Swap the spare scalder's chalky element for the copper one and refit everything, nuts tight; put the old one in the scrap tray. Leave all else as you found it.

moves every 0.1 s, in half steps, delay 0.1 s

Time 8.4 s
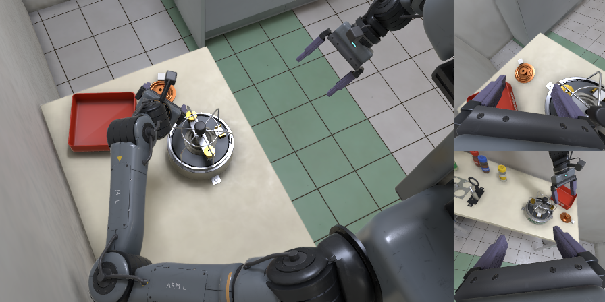C565 R559737406435569467432468566094e676690409 L471772411503572569585535460094e462724288

hold
R500496500 L500496500
R500486500e500486500 L500486500e500486500
R500472500e500470500 L500472500e500470500
R499460502e500460500 L499460502e500460500
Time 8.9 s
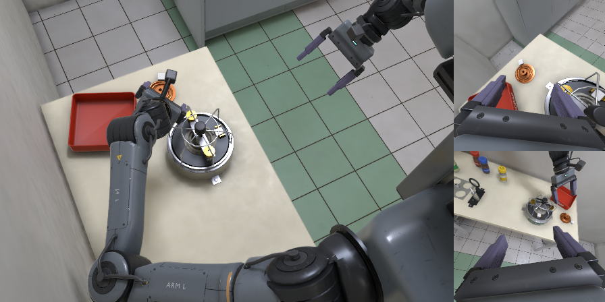C565 R559734406435569467432468566094e676689409 L471770411503572569585535460094e462723288

R500452500e500456500 L500452500e499456502
R500448500e500456500 L500448500e497456501
R500458500e500460500 L500458500e500460500
R500460500e500460500 L500462500e500460500
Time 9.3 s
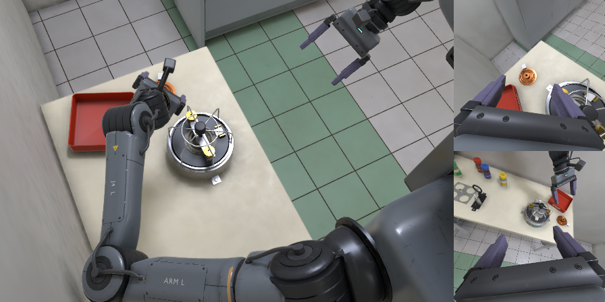C565 R559724406435569467432468566094e676679409 L471759411502572569585535460094e462713288

R500460500e500460500 L500462500e500460500
R500460500e500460500 L500460500e500460500
R500462500e500460500 L500462500e500460500
R500462500e500460500 L500460500e500460500
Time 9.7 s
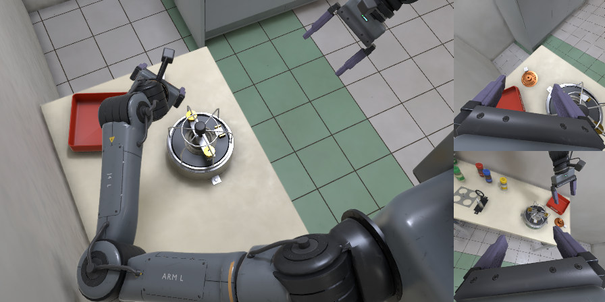C565 R559715406435569467432468566094e676670409 L471750411503572569585535460094e462704288

R500460500e500460500 L500460500e500460500
R500460500e500460500 L500460500e501462498
R500462500e500460500 L500462500e501462498
R500468500e500464500 L500468500e501462498
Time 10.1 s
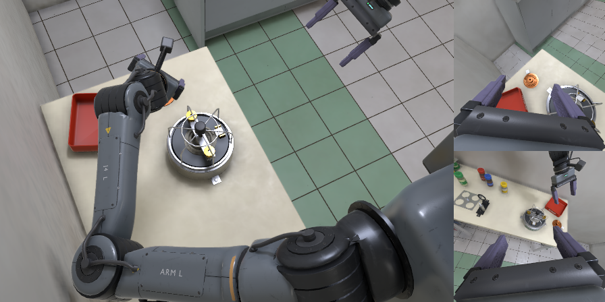C565 R559706406435569467432468566094e676661409 L471741411502572569585535460094e462695288

R500478500e500472500 L500480500e503470499
hold
hold
hold
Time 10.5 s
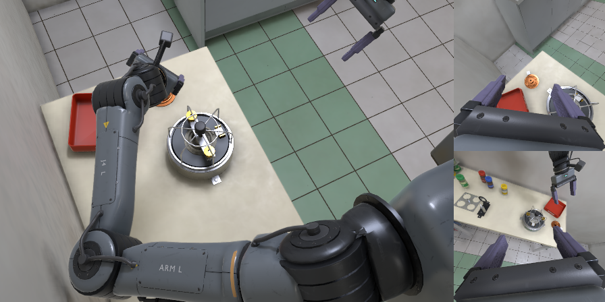C565 R559702406435569467432468566094e676655409 L471738411503572569585535460094e462689288

hold
hold
hold
B501498504
B502494510
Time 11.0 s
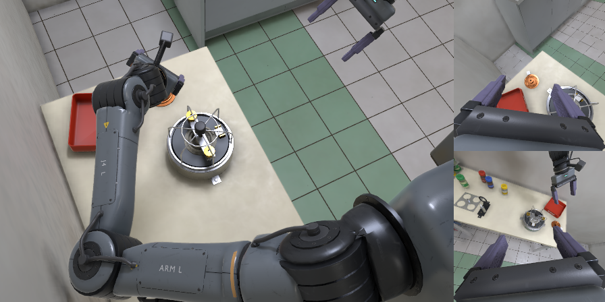C565 R559702406435569467432468566094e676656409 L471738411503572569585535460094e462690288

L500498500 B503490517
B504486524
B506483531
B507479537
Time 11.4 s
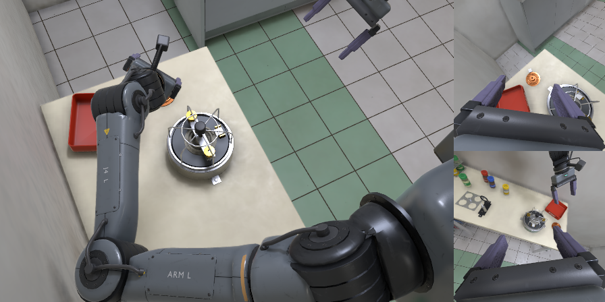C565 R556702407437569464429468563094e674656416 L468738408499572569586535464094e466689285

B508476542
B510473548
B511470554
B512467559
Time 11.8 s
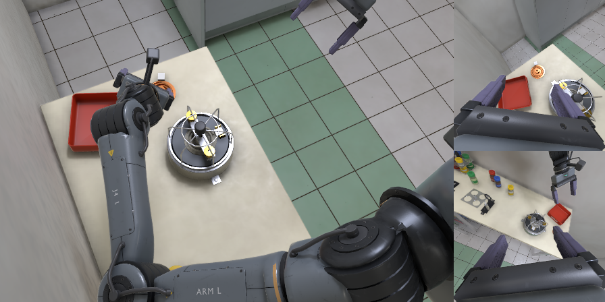C565 R550702409442569456421468553094e665656433 L462738398490572568590535476094e476689276

B513464563
B514462567
B515460571
B516459574
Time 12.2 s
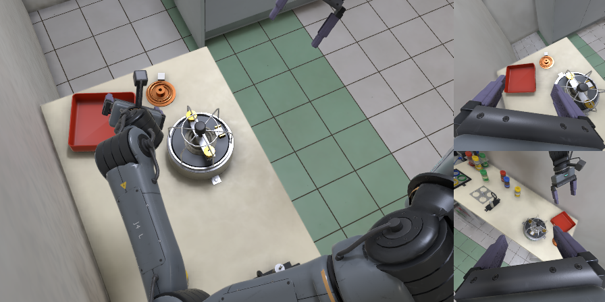C565 R540702410452569446413468537094e648656456 L456738383477572565593535494094e493689266

B517457577
B517456579
B518455581
B518454582
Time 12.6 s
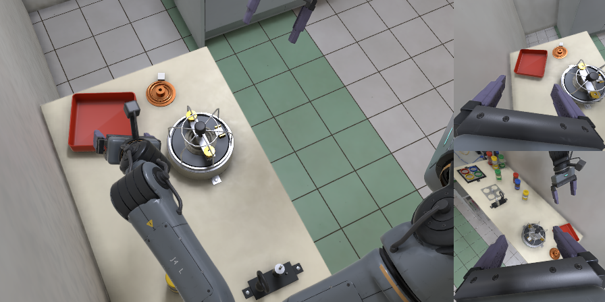C565 R527702410466569436406468515094e622656480 L452738363462572558592535516094e516689258

B518454583
B518454583
B518455582
B518456580
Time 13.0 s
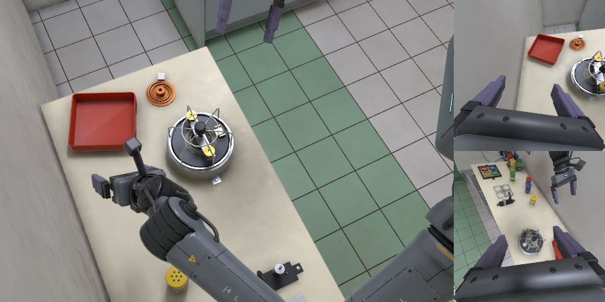C565 R515702405484569429406468491094e588656497 L454738341449572547585535539094e543689256

B517456579
B516457577
B515459574
B515461570
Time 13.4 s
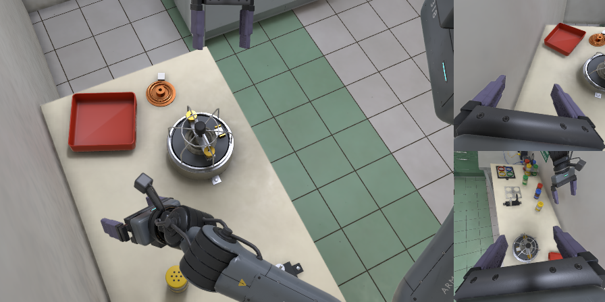C565 R504702398501569428411468468094e552656505 L461738322439572533573535559094e568689260

B514463566
B513465562
B512467558
B511470553
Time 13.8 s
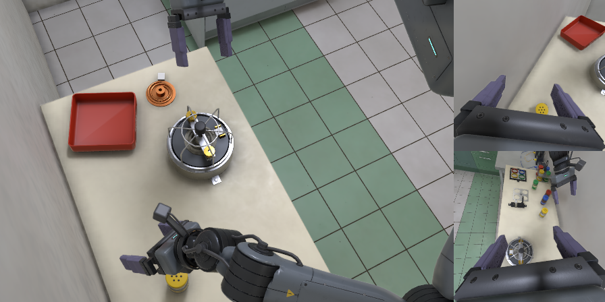C565 R496702390516569429419468450094e522656505 L470738306434572519559535572094e587689268

B509474547
B508477541
B507480536
B506483529
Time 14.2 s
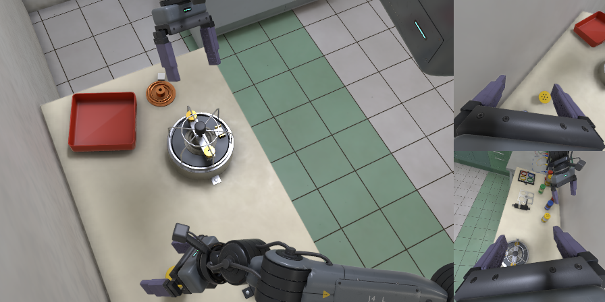C565 R492702384527569433428468439094e500656501 L478738297431572509548535580094e600689277

B504487523
B503491516
B502495509
hold
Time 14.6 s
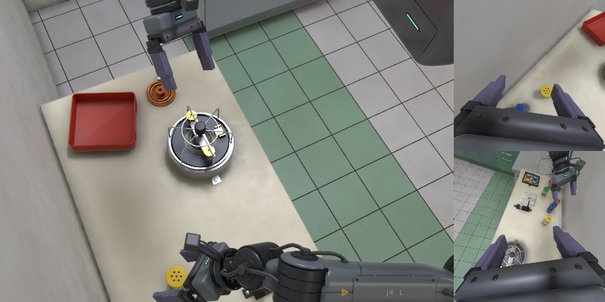C565 R490702380532569435433468433094e489656498 L483738293431572504542535584094e606689282

hold
R493518515517528480460
R488534530531558461460
R487540537535568455460
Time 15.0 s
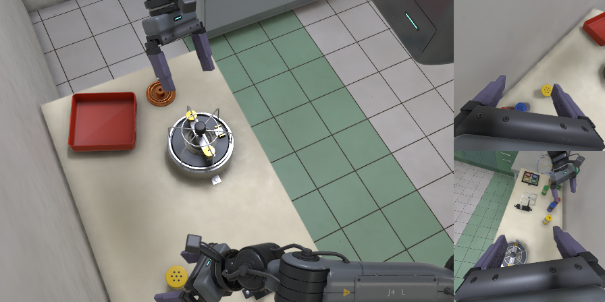C565 R489704381531570436426476438094e489656498 L483738292431572504541535584094e606689282

R485542535534570455500
R486540534533572457500
R485540535530572460460
R484540537529574461467
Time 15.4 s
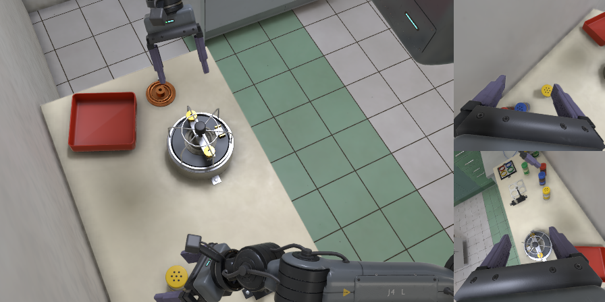C565 R486713389522578441403517485071e491659502 L483738292431572504541535584094e606689282

R485540535529576461500 L501502506503496499460
R486540534525578464500 L503508537525476494460
R485538535522578464500e509508515 L505516571547454489460
R486538538521580466500e509506515 L507522591556440485500
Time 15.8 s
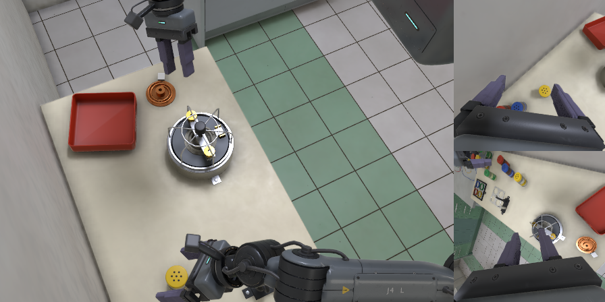C565 R483722397514584447421541545038e493662505 L484738295432573504535528590094e606691283

R485540535520582468500e509508512 L508522597559432485500
R487540537517582468500 L510520598560430483465
R484538537513582471500 L509520600558428482500
R485538535512584472500 L509522600555426483500
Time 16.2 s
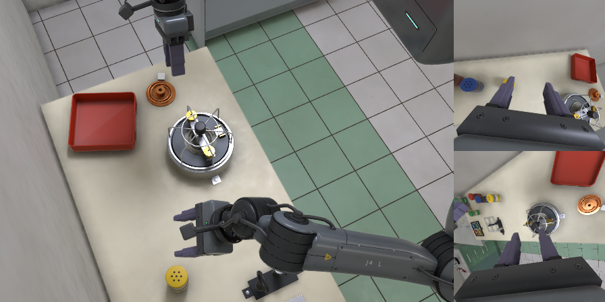C565 R480730405505589454474545585038e495664508 L486743316438579506487483598052e600701292

R485538535511586474500 L509522600554426481500
R485538535509586475500 L509522600554424481500e463554583
R485538535506586478500 L507522599551424482500e467552592
R487540537504586479500 L509522600549422481500
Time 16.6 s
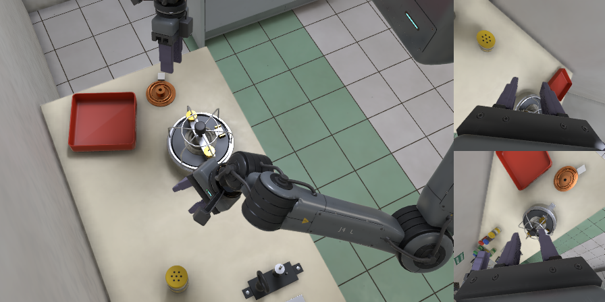C565 R476739413496592461541537584038e497667511 L487748338446584507435453561046e592713308

R485538535503586480500 L510520598548422480500
R485538535502588482500e508508510 L510522598548420480500
R485538535498588485500 L509522600545418481500e487532631
R487538537494588487500 L508520601540418480500e509530649
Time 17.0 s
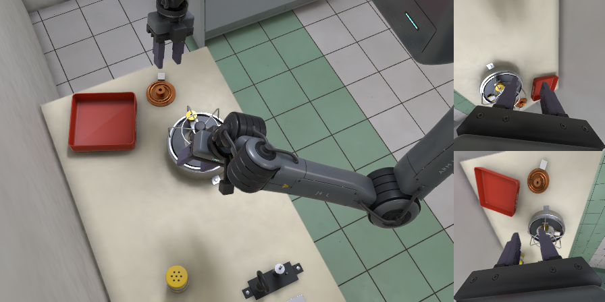C565 R473748421487594469588525539038e500670513 L490752360454588509411454494046e586722331

R488538535494588487500 L509522600539418479500e524522625
R488538530491588488500 L512528592539418479500e522510570
R487540525489588491500 L508530578536418480500e514504530
R491540523489582495500 L506536558529428483500
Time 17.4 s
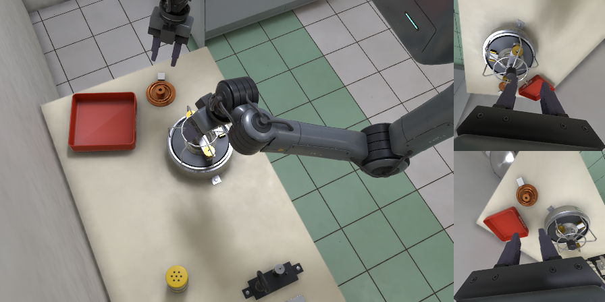C565 R470756429478595477595516473038e502673515 L492758382462592510431479431046e589727356

R493536515489570495500 L505540534523444486500
R497522505492544498500 L502528513512468491500
L500508504504488498500
hold
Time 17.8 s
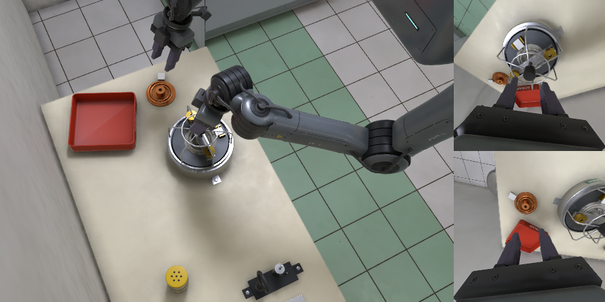C565 R469764432471594483570509429038e504678515 L493765391468594512465500406046e591727358

R500500500500500500500 L501500498
hold
hold
hold
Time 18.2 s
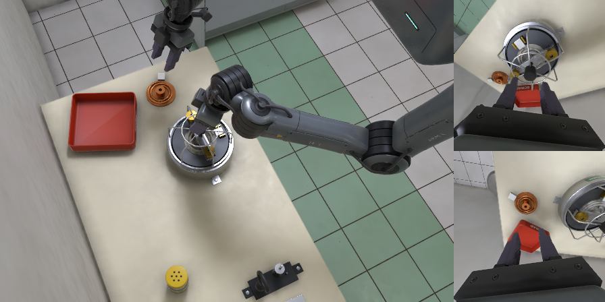C565 R469764432471594483569509429038e504678515 L493765391468594511466500406046e591727357

L500522500500502500500
L499544502
R500500500 L498546499
L500534500
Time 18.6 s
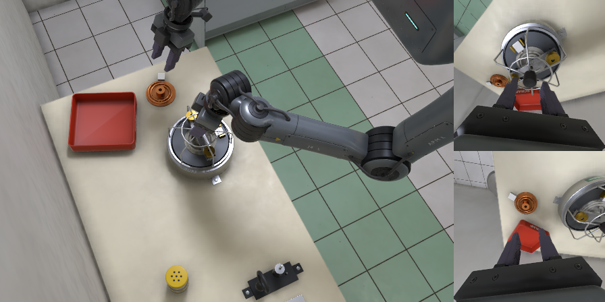C565 R469764432471594483570509429038e504678515 L493771391468594511465500406046e590727354

L500518500
L501506498
hold
L501502498500500500460
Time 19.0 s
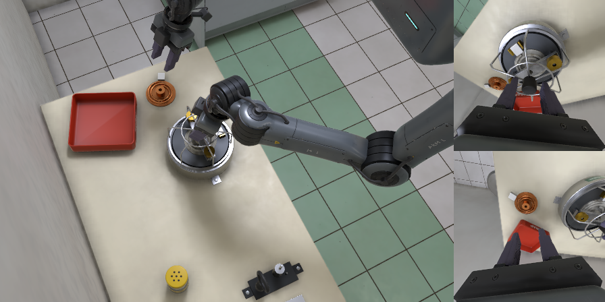C565 R468764432471594483570509429038e504678515 L493774391468594512465500406046e590727351

L501502498500500500460
L500502500500500500460
hold
L500502500500500500460
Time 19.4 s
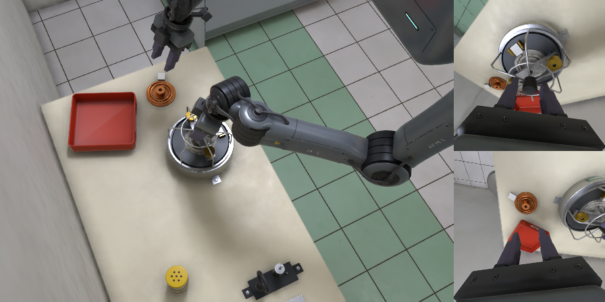C565 R469764432471594483570509429038e504678515 L493774391468594513465501406037e590727351

L499502497499500502471
hold
hold
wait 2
L502500501e492496490
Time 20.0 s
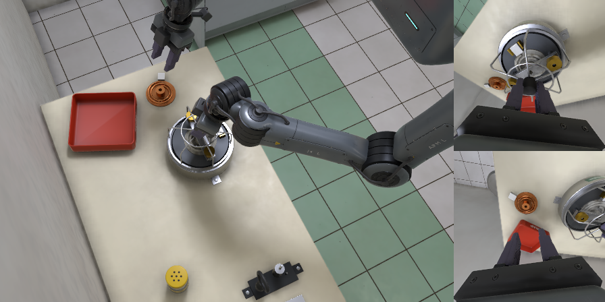C565 R468764432471594483570509429038e504678515 L493775391468594512465500406027e591727351

Le479490477
Le469486467
Le457478455
L498500496e459476456
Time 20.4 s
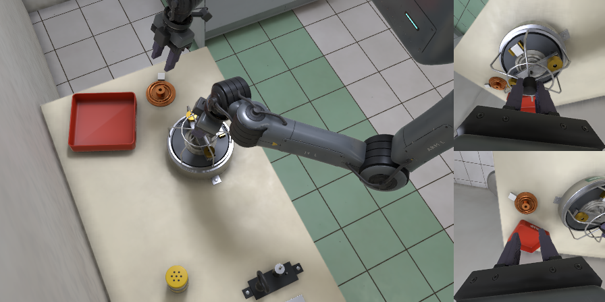C565 R469764433471594483570509429038e504678515 L493774392468594512465500406027e587726347

Le450468448
Le453466450
Le456464457
Le455462458
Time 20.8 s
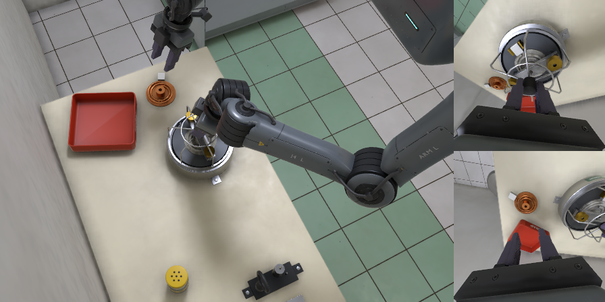C565 R468764432471594483570509429038e504678515 L492774391467594512466500406027e579720337

Le456458461
Le457454464
Le454450467
Le454448472
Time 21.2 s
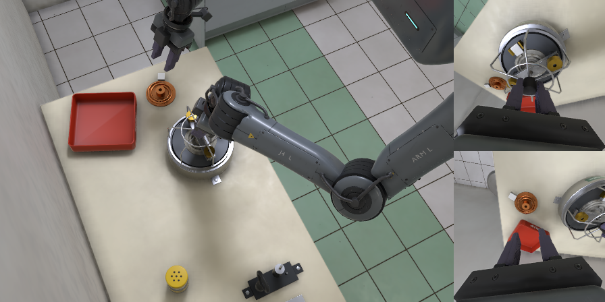C565 R468764432471594483570509429038e504678515 L493775391467594512465500406027e569711328

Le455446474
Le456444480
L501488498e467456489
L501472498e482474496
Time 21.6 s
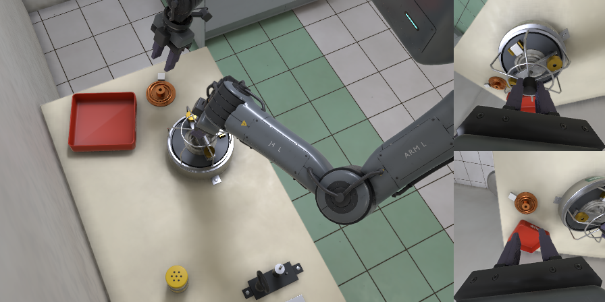C565 R469764432471594483570509429038e504678515 L493775391467594512465500406027e560699322

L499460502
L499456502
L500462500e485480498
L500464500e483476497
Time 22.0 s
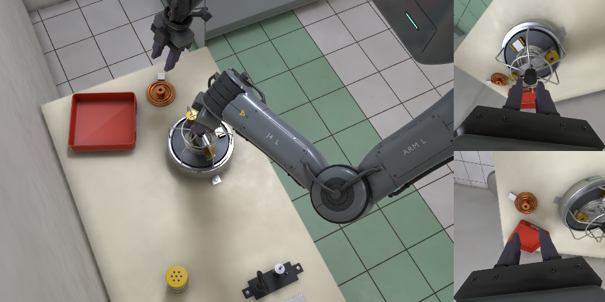C565 R468764432471594483570509429038e504678515 L493767391467594512465500406028e557695320

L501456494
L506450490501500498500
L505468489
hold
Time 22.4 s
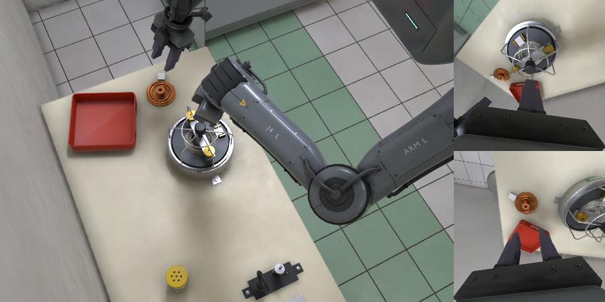C565 R469764432471594483570509429038e504678515 L493757390468594512465500406000e554690318

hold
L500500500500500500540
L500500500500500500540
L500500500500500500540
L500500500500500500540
